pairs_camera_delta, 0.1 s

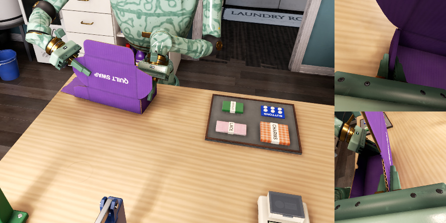R -274 -139 1083, 80 60 8, -35 57 -74, 2. L -73 -53 1130, -24 97 0, -94 -23 27, 9. Base. Camera 1588, 1 -78 -63

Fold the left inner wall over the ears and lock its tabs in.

R: position x=+5 y=+4 z=+4 rotation rx=+1.1 ry=-0.5 rz=-0.7 grip=-2 | L: position x=-1 y=+4 z=+0 rotation rx=+0.0 ry=-0.1 rz=-0.6 grip=-1 | base forward=+0 left=+0 turn_left=+0.0
